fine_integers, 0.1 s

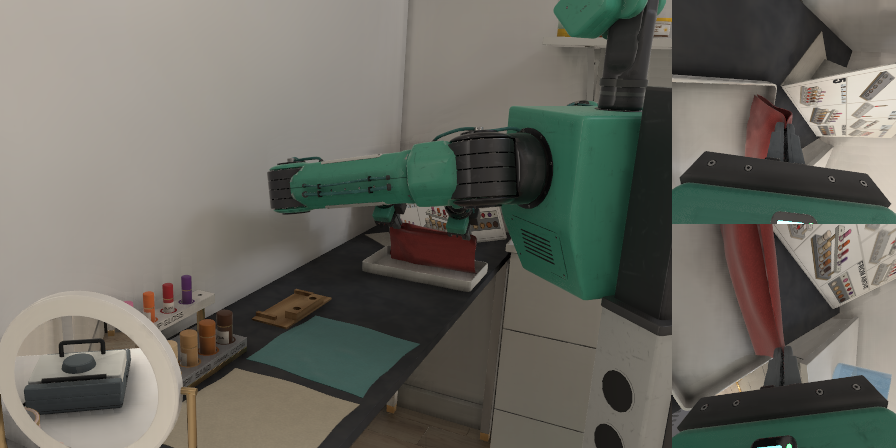R 581 -41 116, 49 -51 -70, 50 -50 71, 3. L 726 95 116, 48 -52 -70, 49 -50 71, 3. Base. Camera -828 819 567, 91 -32 -26, -32 -95 3
58135,-4132,11631,22051,9038,3694,281,72561,9501,11629,22057,8928,3542,288,0,0,0

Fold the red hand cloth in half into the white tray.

57350,-3384,10337,22061,9029,3696,561,71805,10353,10407,22047,8929,3560,596,0,-3,-2
